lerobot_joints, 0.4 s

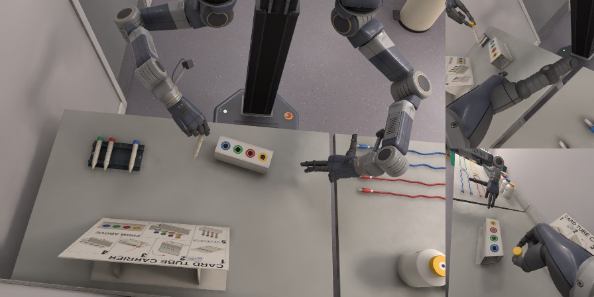R joints 83 74 -76 109 106 -64 -24, 434 -226 178, 7 28 -96, 68 69 25, 7, tips 15 31 124, 15 63 125, 7 45 63, -10 43 56, -22 41 51. L joints 47 68 -73 71 96 -93 -82, 493 219 52, 2 7 -100, 24 97 7, 64, tips 123 -19 41, 21 -42 64, 4 -153 102, -16 -136 102, -17 -40 55. Torso joints 569. Base. Camera 913 -134 1156, -40 -2 -92, -8 100 1
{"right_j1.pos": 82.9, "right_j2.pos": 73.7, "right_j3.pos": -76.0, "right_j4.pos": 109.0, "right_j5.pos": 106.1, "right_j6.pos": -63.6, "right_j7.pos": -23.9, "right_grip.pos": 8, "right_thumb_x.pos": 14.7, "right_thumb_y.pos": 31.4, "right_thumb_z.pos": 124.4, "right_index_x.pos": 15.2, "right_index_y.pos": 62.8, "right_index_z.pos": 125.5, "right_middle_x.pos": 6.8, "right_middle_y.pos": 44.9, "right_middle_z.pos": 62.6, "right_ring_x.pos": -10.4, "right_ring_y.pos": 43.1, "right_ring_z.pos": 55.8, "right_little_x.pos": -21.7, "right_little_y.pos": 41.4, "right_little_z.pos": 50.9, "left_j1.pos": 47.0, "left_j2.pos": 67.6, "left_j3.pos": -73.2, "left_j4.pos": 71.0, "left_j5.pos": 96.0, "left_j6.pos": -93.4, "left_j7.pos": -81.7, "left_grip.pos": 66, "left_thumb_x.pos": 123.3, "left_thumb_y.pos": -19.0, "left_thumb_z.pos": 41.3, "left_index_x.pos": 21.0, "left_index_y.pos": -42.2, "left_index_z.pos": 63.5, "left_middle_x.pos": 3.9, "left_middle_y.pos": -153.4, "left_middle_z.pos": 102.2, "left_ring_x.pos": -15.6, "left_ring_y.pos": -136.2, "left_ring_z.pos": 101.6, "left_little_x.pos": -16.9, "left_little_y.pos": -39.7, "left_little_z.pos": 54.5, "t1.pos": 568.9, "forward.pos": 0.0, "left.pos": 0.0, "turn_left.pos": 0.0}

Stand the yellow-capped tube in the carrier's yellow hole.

{"right_j1.pos": 72.7, "right_j2.pos": 78.0, "right_j3.pos": -77.0, "right_j4.pos": 109.2, "right_j5.pos": 104.3, "right_j6.pos": -57.2, "right_j7.pos": 2.8, "right_grip.pos": 0, "right_thumb_x.pos": 15.9, "right_thumb_y.pos": 45.8, "right_thumb_z.pos": 120.3, "right_index_x.pos": 17.2, "right_index_y.pos": 48.6, "right_index_z.pos": 121.2, "right_middle_x.pos": 6.7, "right_middle_y.pos": 44.9, "right_middle_z.pos": 62.6, "right_ring_x.pos": -10.2, "right_ring_y.pos": 42.6, "right_ring_z.pos": 55.9, "right_little_x.pos": -21.3, "right_little_y.pos": 41.3, "right_little_z.pos": 50.9, "left_j1.pos": 47.0, "left_j2.pos": 67.6, "left_j3.pos": -73.2, "left_j4.pos": 71.1, "left_j5.pos": 96.0, "left_j6.pos": -93.4, "left_j7.pos": -81.7, "left_grip.pos": 66, "left_thumb_x.pos": 123.5, "left_thumb_y.pos": -18.9, "left_thumb_z.pos": 41.3, "left_index_x.pos": 21.0, "left_index_y.pos": -42.2, "left_index_z.pos": 63.4, "left_middle_x.pos": 3.4, "left_middle_y.pos": -153.8, "left_middle_z.pos": 102.0, "left_ring_x.pos": -15.3, "left_ring_y.pos": -136.6, "left_ring_z.pos": 101.8, "left_little_x.pos": -17.0, "left_little_y.pos": -39.7, "left_little_z.pos": 54.5, "t1.pos": 568.4, "forward.pos": 0.0, "left.pos": 0.0, "turn_left.pos": 0.0}
